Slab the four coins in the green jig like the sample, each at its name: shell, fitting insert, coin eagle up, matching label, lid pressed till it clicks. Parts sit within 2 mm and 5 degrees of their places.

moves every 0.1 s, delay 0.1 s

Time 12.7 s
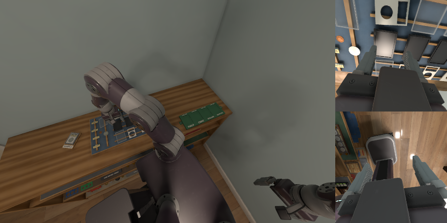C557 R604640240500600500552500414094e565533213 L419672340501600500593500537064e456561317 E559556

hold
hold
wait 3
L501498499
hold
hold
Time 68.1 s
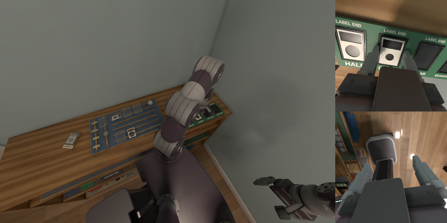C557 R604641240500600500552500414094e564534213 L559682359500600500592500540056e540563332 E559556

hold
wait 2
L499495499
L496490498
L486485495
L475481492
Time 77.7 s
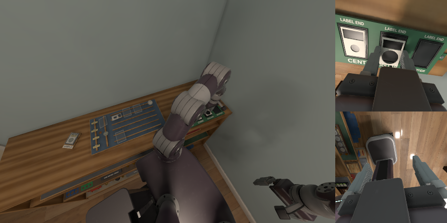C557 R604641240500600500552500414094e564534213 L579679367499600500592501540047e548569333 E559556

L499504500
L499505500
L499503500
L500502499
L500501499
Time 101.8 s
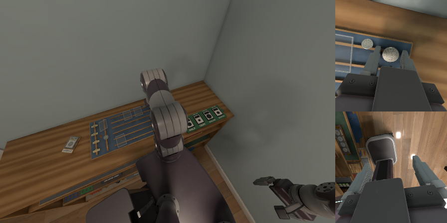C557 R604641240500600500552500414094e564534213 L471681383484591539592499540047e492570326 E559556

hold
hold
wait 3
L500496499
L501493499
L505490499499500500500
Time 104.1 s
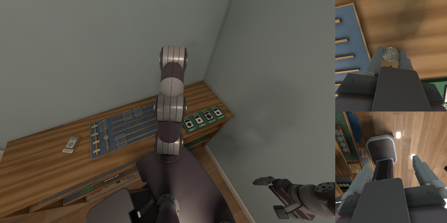C557 R604642240500600500552500414094e564535213 L508677374491598520600509499038e512555340 E559556

L525499494494519501500
L524499493494519501500
L524499494495519501500
L524499494495519500500
L523499494495519500500
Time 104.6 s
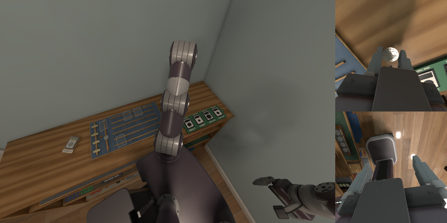C557 R604642240500600500552500414094e564535212 L521677371494599512593510464038e520555342 E559556

L523499494495520500500
L523499493495520499500
L522499493495520499500
L521499493495520499500
L521499494495520499500
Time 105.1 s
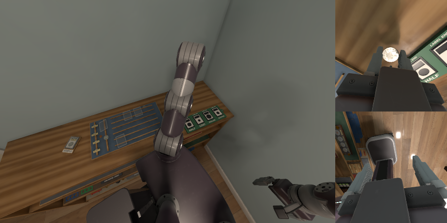C557 R604642240500600500552500414094e564535212 L532677369497600505574506433038e526555341 E559556

L521499494495519498500
L520499494496519498500
L519499494496520498500
L519499494497520498500
L518499495498519499500
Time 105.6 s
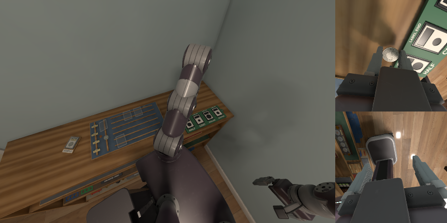C557 R604642240500600500552500414094e564535212 L543677366500600497546498411038e531557341 E559556

L518499495499519499500
L517498495500520499500
L517498495500520499500
L516499496500519499500
L516499496500519499500
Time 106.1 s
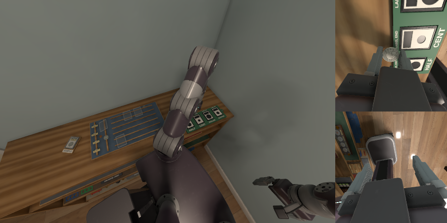C557 R604642240500600500552500414094e564535212 L552677364499600496512496401038e537558339 E559556

L516499496500519498500
L515499495499519499500
L515499495499519499500
L515499496500519499500
L514499496500519498500
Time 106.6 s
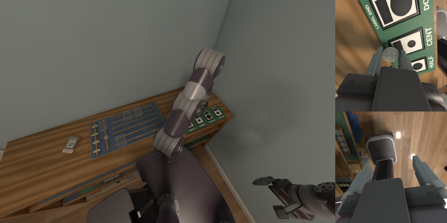C557 R604642240500600500552500414094e564535212 L561677362499600495477495403038e542560337 E559556

L514498496500520498500
L513499496500519499500
L513499497500519499500
L513499496499519499500
L512499496499519498500
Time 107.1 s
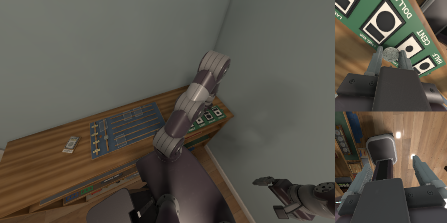C557 R604642240500600500552500414094e564535212 L568677361500600495445495417038e546561335 E559556

L512499497500519498500
L511499497500519498500
L511499497500519499500
L510499497500519499500
L510499496500520498500
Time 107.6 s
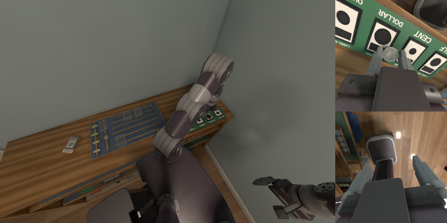C557 R604642240500600500552500414094e564535212 L575677359500600494419496441038e549563334 E559556

L510500497500519498500
L509501497500519499500
L509501497499519499500
L508501498499519498500
L506503498500519498500
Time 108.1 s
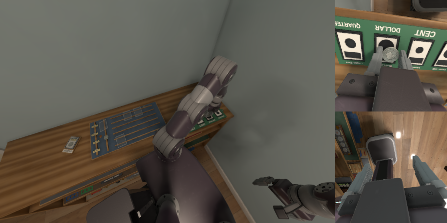C557 R604642240500600500552500414094e564535212 L580678358500600493404498473038e551565333 E559556

L504504498500516498500
L503503498500513499500
L502502499500509499500
L501501499500506499500
hold
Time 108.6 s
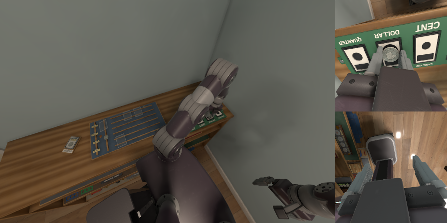C557 R604642240500600500552500414094e564535212 L582680358500600492400500497038e553566334 E559556

hold
L499501499
L499503499501500501500
L499504499
L500503499
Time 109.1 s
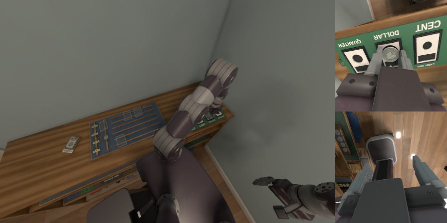C557 R604642240500600500552500414094e564535212 L582681358499600493400499499038e554567334 E559556

hold
L499500499
L499500499
hold
hold
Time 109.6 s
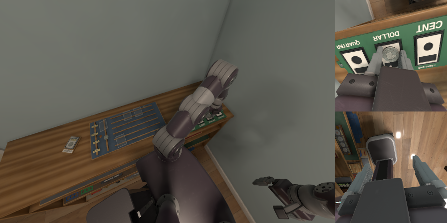C557 R604642240500600500552500414094e564535212 L582682357499600493400499499038e554568334 E559556

L500498499500501499500
hold
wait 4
L499500500
hold
hold
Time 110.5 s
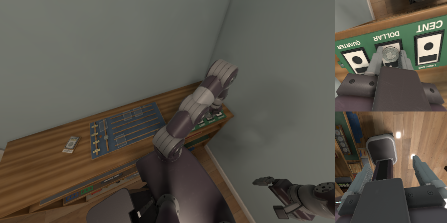C557 R604642240500600500552500414094e564535212 L582682358500600493400500499038e554568334 E559556

hold
L500498498499499497500
L500497498499498495500
L499498499500498496500
hold
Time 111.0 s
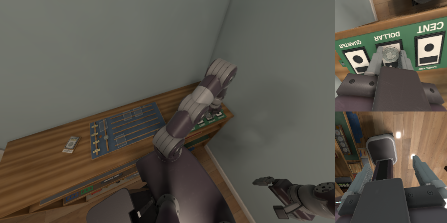C557 R604642240500600500552500414094e564535212 L582682357505600492400505498038e552567335 E559556

L499500500
hold
hold
L500499500500500499500
hold
hold
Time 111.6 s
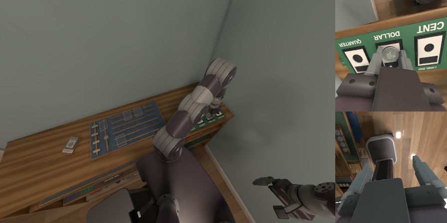C557 R604642240500600500552500414094e564535212 L582682358506600492400506497038e552567335 E559556

L499500499
hold
hold
L500501499
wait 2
L500500499
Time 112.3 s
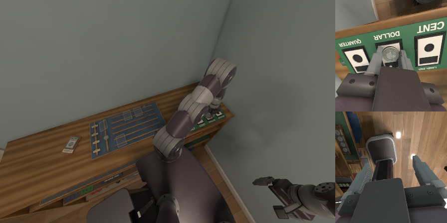C557 R604642240500600500552500414094e564535213 L582682358506600492400505497038e552567335 E559556

L500499499501501499500
hold
L499500499
L499500499
L499501499
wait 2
L499500499499500500500
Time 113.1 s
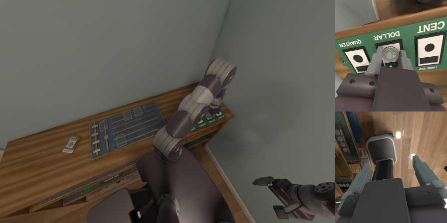C557 R604642240500600500552500414094e564535213 L582682358506600493400506498038e552566335 E559556

L499500499499499501500
hold
hold
hold
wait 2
L500501500500500499510
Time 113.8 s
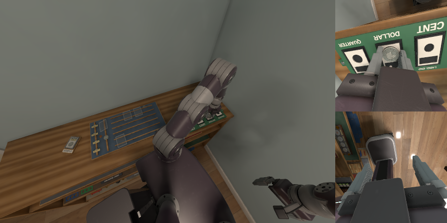C557 R604642240500600500552500414094e564535212 L582682357505600493400505498038e552567335 E559556

hold
L499501499
hold
hold
hold
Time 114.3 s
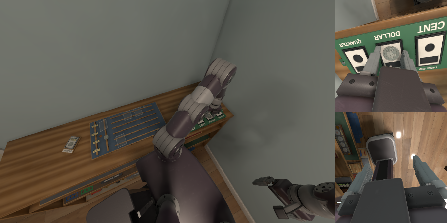C557 R604642240499600500552500414094e564535213 L582682358506600493400505498047e552567335 E559556

L498497499
L496493500499499500500
L492489501500495500500
L488487501500491500486
L484487502500486499500
L480489503499482499500
